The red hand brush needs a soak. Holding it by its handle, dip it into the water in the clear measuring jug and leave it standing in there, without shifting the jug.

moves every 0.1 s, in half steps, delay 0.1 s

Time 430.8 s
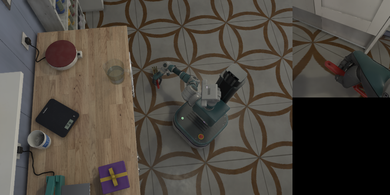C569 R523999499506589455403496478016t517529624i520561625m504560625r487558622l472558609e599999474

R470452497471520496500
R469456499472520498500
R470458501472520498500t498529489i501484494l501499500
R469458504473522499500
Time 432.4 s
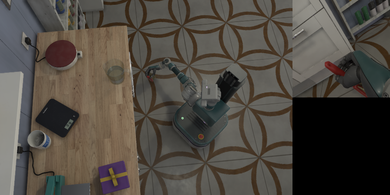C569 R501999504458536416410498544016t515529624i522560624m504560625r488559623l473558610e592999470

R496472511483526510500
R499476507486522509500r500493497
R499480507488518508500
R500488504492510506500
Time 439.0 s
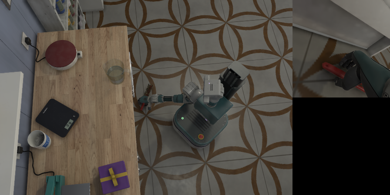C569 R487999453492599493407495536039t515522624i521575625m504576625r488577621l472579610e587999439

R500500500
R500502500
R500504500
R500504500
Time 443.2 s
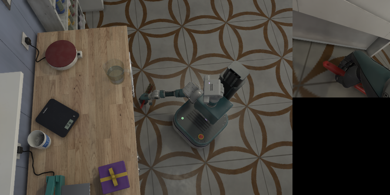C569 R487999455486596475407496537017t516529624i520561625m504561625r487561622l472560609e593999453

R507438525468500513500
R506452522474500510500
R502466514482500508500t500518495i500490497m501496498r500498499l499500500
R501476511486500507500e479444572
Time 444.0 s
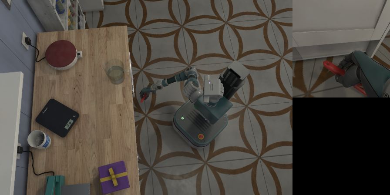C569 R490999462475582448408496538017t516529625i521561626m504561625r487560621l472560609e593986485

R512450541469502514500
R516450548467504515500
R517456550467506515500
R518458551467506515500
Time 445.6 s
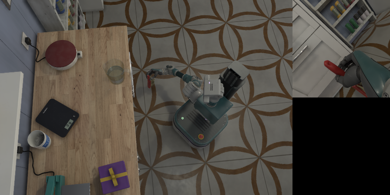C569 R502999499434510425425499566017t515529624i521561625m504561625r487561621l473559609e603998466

R500496500
hold
hold
hold
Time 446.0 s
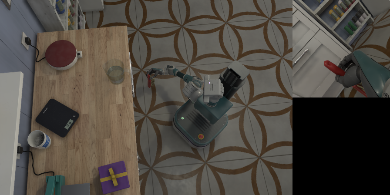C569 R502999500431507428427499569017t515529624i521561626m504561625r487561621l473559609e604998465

hold
R498498496
hold
hold
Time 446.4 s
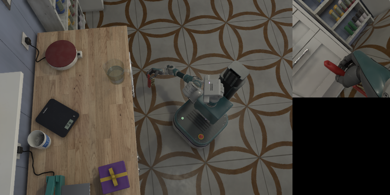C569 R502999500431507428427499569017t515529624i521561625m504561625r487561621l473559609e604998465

hold
hold
R502492499e497494499
R502486499m500494498r501499500e497486499
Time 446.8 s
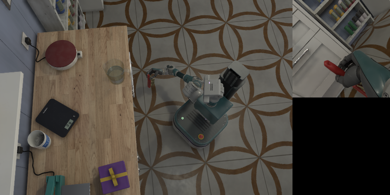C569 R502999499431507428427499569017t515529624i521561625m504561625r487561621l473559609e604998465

R500478500e498480501
R499472498e498474501
R499464498e498466501
R500460500e496460502
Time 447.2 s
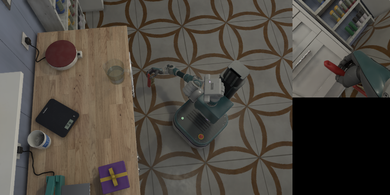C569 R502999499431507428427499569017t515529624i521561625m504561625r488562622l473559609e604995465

R500454500e498458501
R500448500e503456501
R499446498e505454502
R499452498e501456502
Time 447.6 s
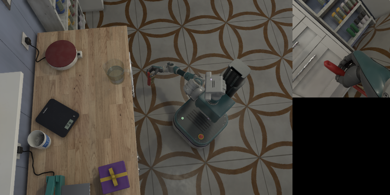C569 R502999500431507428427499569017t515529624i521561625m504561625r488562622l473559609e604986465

R502454499e500458500
R502456499e498458501
R500456500t502517495m500494497e498458501
R499460498e496458502
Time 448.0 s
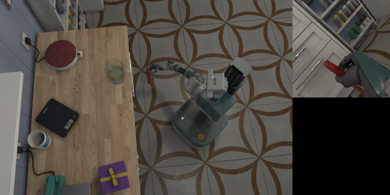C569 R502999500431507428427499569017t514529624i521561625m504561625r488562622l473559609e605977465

R499458498e498458501
R499458498e498458501
R500454500e498458501
R502456499e497458499
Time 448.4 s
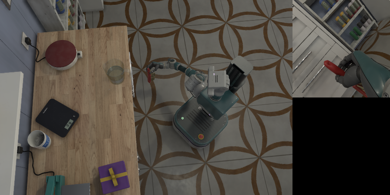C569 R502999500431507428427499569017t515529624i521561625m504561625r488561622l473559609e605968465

R501454497e498456501
R499456498e498456501
R500456500e496458502
R500458500e496458502
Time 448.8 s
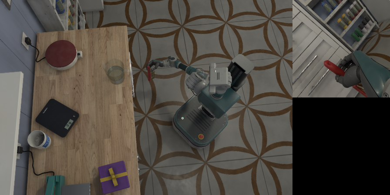C569 R502995499431507428427499569017t515529625i521561625m504561625r488561622l473559609e605959465

R499454498e498458501
R499454498e498458501
R501456497e498458501
R501458497e498458501
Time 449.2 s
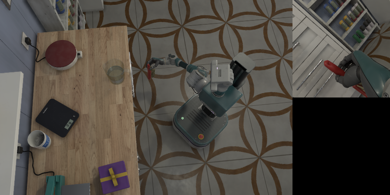C569 R502986500431507428427499569017t515529625i521561625m504561625r488561622l473559609e605950465

R502458499e496458502
R500458500e496458502
R499458498e496458502
R499454498e498458501
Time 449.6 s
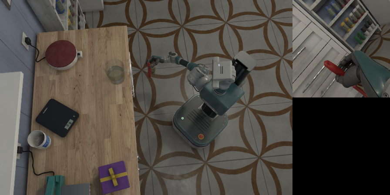C569 R502979500431507428427499569017t515529624i521561625m504561625r488561622l473559609e605941465

R499454498e498458501
R499458498e496458502
R501458497e496458502
R501454497e498456501
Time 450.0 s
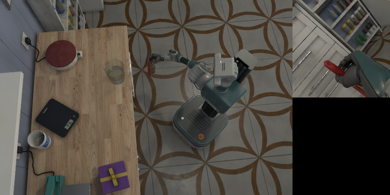C569 R502969500431507428427499569017t515529625i521561625m504561625r488561622l473559609e605932465

R500452500e498456501
R500454500e497456504
R499456498e496458502
R501456497e498458501
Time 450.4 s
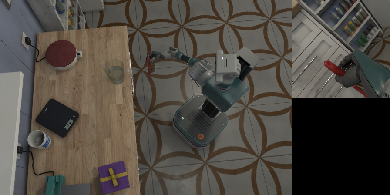C569 R502961500431507428427499569017t515529625i521561625m504561625r488561622l473559609e605923465

R501458497e496458502
R499456498e497456504
R499456498e496458502
R499454498e498458501
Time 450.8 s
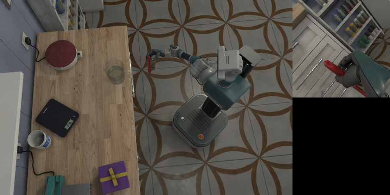C569 R502952500431507428427499569017t515529625i521561625m504561625r488561622l473559609e605914465

R501456497e498458501
R501458497e496458502
R501462497e494458501
R499466498e489460501
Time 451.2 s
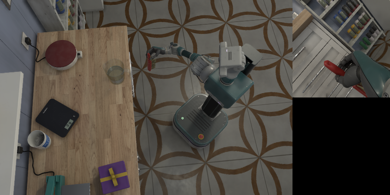C569 R502942500431507428427499569017t515529625i521561625m504561625r488561622l473559609e605906465

R499474498e490468502
R499480498e495480503
R499488498e496490502
Rt503517495i500489496
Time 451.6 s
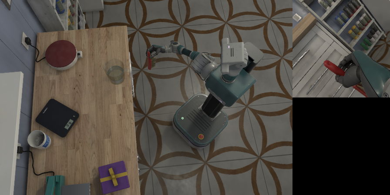C569 R502937499431507428427499569017t515529625i521561625m504561625r488561622l473559609e604899465

hold
hold
R498478496
R497460495
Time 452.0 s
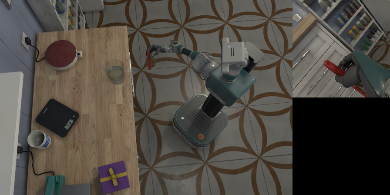C569 R502936500431507428427499569017t516529625i521561625m504561625r488561622l473559609e604899465

R496444491
R495434489502500499500
R491418486
R491406485503498501500e537466522
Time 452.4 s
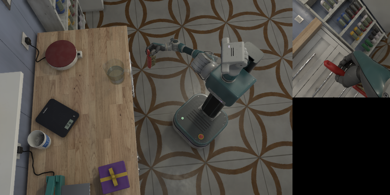C569 R501928499431508428427499569017t516529625i521561625m504561625r488561622l473559609e609896465

R491398485e536458530
R490392483500498500500e532462525
R489390481500498500500e525468519
R489390481502498499500e518472520
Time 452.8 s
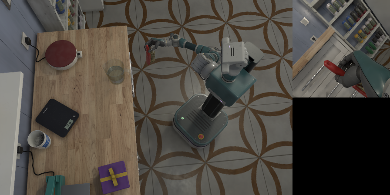C569 R500909496432509427427498568017t516529625i521561625m504561625r488561622l473559609e617888470

R489390481503498501500e514468524
R489390481503498501500e509466529
R488390479e506466531
R487390477502498499500e498472529
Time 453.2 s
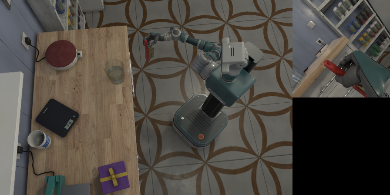C569 R497884493433510426426498567017t516529625i521561625m504561625r488561622l473559609e621881475

R487392477e490478527
R485392478500498500500e481484526
R484392476501498502500e473486528
R484392475503496501500e466490531
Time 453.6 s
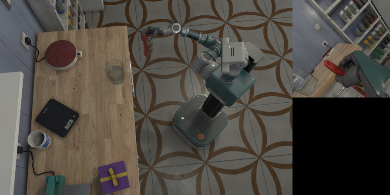C569 R495864489434511426425497566017t516529625i521561625m504561625r488561622l473559609e620876480

R485394474e458494533
R483394473e447500534
R482394471500498500500e432502534
R481394469e417504535
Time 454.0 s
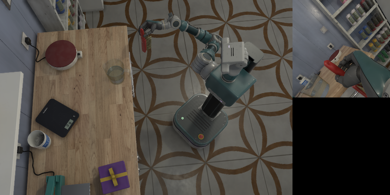C569 R491839484435512425424496565017t516529625i521561625m504561625r488561622l473559609e612874487

R478396468502498499500e402502535
R477398465e390498534
R475400461e377490529
R473400457501498502500e371480525
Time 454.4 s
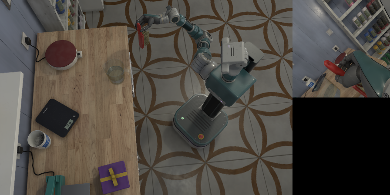C569 R486817478437513424423496564017t516529625i521561625m504561625r488561622l473559609e593874494

R470402455t501517495r499499500e384456526
R466406452503498501500e387444522
R465408448e390438514
R462412443502498499500e387438504
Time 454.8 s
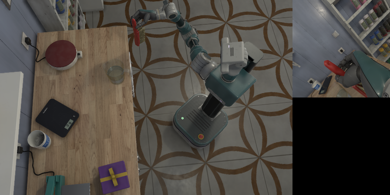C569 R480797469437514423422495563017t516529625i521561625m504561625r487561622l473559609e568866500

R459418435e397432497
R454426431500498500500e404434488
R449434424501498502500e411436480
R446442422503498501500
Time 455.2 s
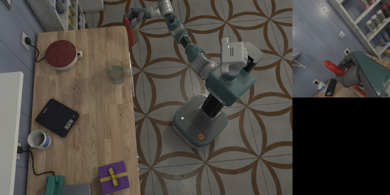C569 R471780457438515423421495562017t515529625i521561625m504561625r487561622l473559609e546851499

R444452418
R442464414
R441476413500498500500
R441486413t501517495r501498499
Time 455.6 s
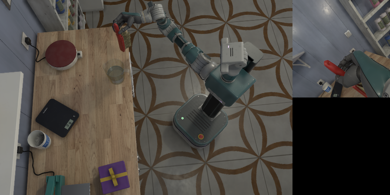C569 R459770440439516422421494561017t515529625i521561625m504561625r487561622l473559609e531838494

R444494418
R449502424
R459506435
R466508447
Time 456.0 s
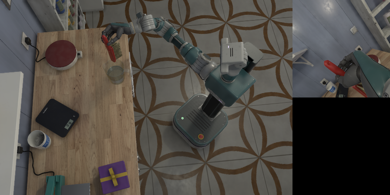C569 R447769423440516422420494560017t515529625i521561625m504561625r488561622l473559609e523829488

R475508461
R485506472
R495502485
hold
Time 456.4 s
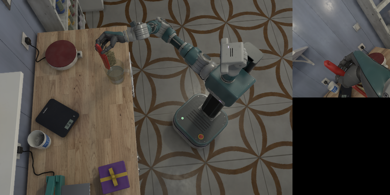C569 R440771414440516422420493560017t515529625i521561625m504561625r488561622l473559609e519826485

R504498500
hold
hold
hold
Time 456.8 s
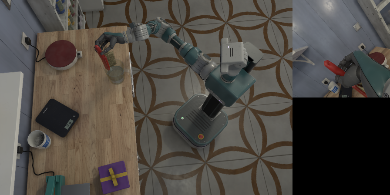C569 R440771413440516422420493560017t515529625i521561625m504561625r488561622l473559609e519825485

hold
R507496501
hold
hold
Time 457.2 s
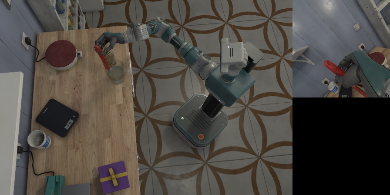C569 R440771413440516422420493560017t515529625i521561625m504561625r488561622l473559609e519825485

hold
R507510501
R509526505
R511538510498500501500m500495498r500499500
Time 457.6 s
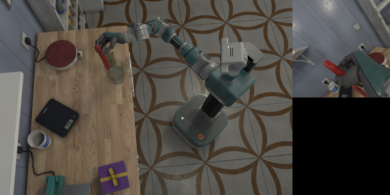C569 R441772413440516422420493560017t515529625i521561625m504561625r488561622l473559609e519826485

R516546515497500499500
R517554518497500499500e533544524
R517562517497500499500e536552525
R511566510e534548521
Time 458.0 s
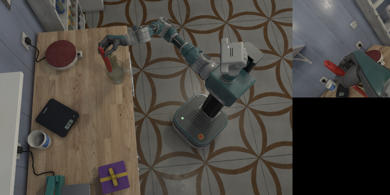C569 R443782416439515422421495561017t515529625i521561625m504561625r488561622l473559609e525833490

R505570502
R504570498
R504568498
R504566500
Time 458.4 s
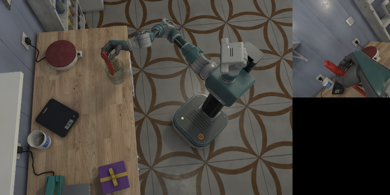C569 R444795418440514422421496561017t515529625i521561625m504561625r488561622l473559609e531841494

R503562501e528538509
R503552501e521534503
R504542498
R504530498
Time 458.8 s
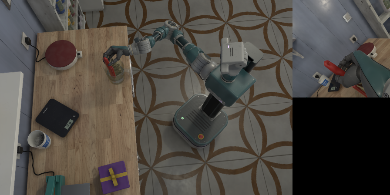C569 R444810418440514422420495560017t515529625i521561625m504561625r488561622l473559609e537848495

R504520498
R502510499
hold
hold
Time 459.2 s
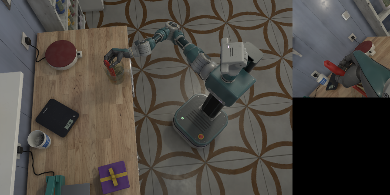C569 R444815417440514422420495560017t515529625i521561625m504561625r488561622l473559609e538851496

R504498498
hold
R504500498
R502502499
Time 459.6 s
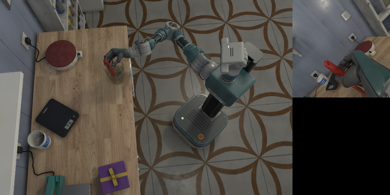C569 R444815417440515422420496560017t515529625i521561625m504561625r488561622l473559609e538851496

R502502499498500501500
R503502501
R504504500
R504504498
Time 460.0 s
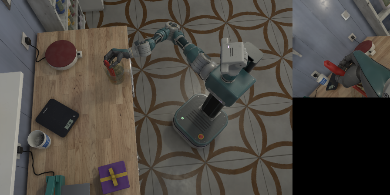C569 R444816418440514421420496560017t515529625i521561625m504561625r488561622l473559609e539851496

R504502498
R502502499
R502502499
R502498499
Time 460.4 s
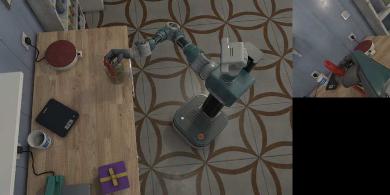C569 R444817417440514421420496560017t515529625i521561625m504561625r488561622l473559609e539852496

hold
hold
hold
hold
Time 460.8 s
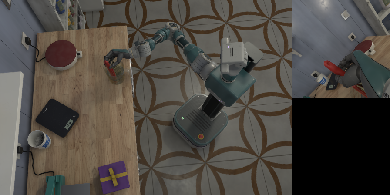C569 R444817417440514421420496560017t516529625i521561625m504561625r488561622l473559609e539852496

hold
R498498492504500498500
R493498486506500495500
R489498481510500493500
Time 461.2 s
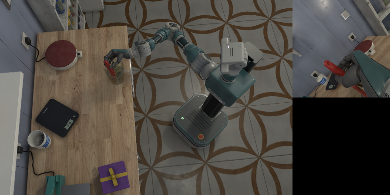C569 R443817417440515422420496560017t516529625i521561625m504561625r488561622l473559609e539851496

R488498479512500492500
R490498483510500493500
R493500486506500495500t500513496i499492497m500496498
Rt500504499i500497499m500499499
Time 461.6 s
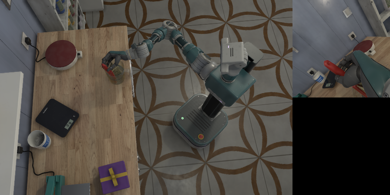C569 R441817414441523423420495560017t516529625i521561625m504561625r488561622l473559609e533846494

Rt500499500i500501500m500501500r500501500l500501500
R502498499t500499500m500502500r500502500l500502500
Rt500499500i500502500m500502500r500503500l500503500
Rt500498500i500502500m500503500r500503500l500503500
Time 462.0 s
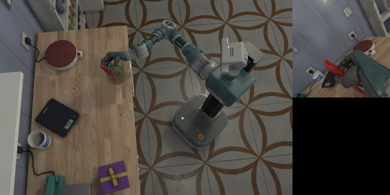C569 R440817413441525423420496560020t516527625i521562625m504562625r488562622l473560609e532844494

Rt500495500i500507500m500506500r500507500l500507500
Rt500492499i500511500m500510500r500510500l499513500
Rt500494500r500510500l500513500
Rm500506501r500506500l500509500
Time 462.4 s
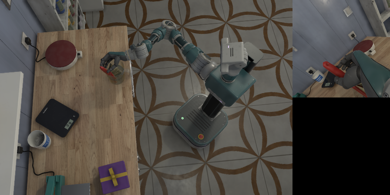C569 R440817412441525423420496560028t515524625i521566625m504566625r488567622l473565609e532844494

hold
hold
R505498502t500499500i500502500m500502500r500502500l500502500
R512496516t500497500i500504500m500504500r500504500l500505500
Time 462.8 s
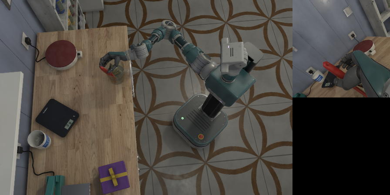C569 R440817412441525423420496560040t515519625i521574625m504574626r488575622l473576609e532844494

R521492535t500499500i500502500m500502500r500502500l500502500
R530484554t500494500i500506500m500506500r500506500l500506500
R538476571t500498500i500502500m500502500r500502500l500501500e547536515
R541470578t500493500i500506500m500507500r500506500l500506500e549532515
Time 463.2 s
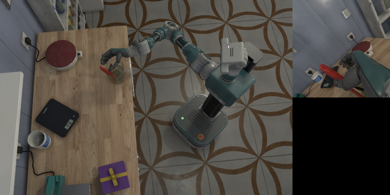C569 R442816417441525423420496560045t515517625i521577625m504577626r488578622l473580609e537849495

R539466574t500498500i500501500m500501500r500501500l500501500
R533466560t500493500i500506500m500506500r500506500l500506500
R525472544t500491500i500509500m500508500r500509500l501505499
R515484522
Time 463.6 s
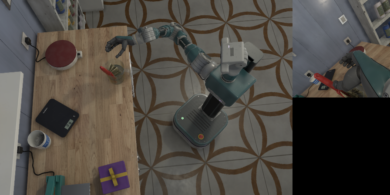C569 R451809434441525423420496560056t515511625i521582625m504582626r488583622l472585610e545855497

R505494506l500503499
hold
hold
hold
